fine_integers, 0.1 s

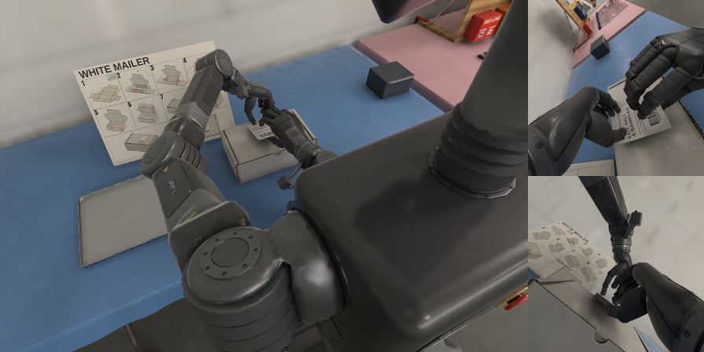R 504 -9 892, 83 12 -55, 53 16 83, 32, tips 15 23 125, 21 70 125, 4 71 125, -12 71 122, -27 74 109. L 578 -18 879, -4 0 -100, -13 99 0, 30, tips 15 -24 124, 21 -69 125, 4 -70 125, -13 -70 122, -27 -72 109. Base. Camera -75 228 1454, 59 -22 -77, -41 -91 -6
50404,-886,89160,14316,18076,9092,3224,1506,2318,12489,2137,7003,12499,414,7080,12503,-1247,7126,12157,-2739,7382,10903,57762,-1825,87891,2002,-30981,-7,3014,1475,-2431,12422,2110,-6906,12527,415,-6984,12523,-1256,-6997,12170,-2715,-7213,10950,0,0,0

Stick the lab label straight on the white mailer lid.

50410,-877,89169,14316,18078,9086,3252,1500,2324,12492,2133,7074,12456,417,7099,12509,-1244,7105,12160,-2732,7383,10903,57348,-1911,86783,2017,-30980,-10,3053,1532,-2488,12431,2107,-6920,12490,413,-6998,12561,-1258,-6992,12174,-2718,-7195,10950,5,0,-1
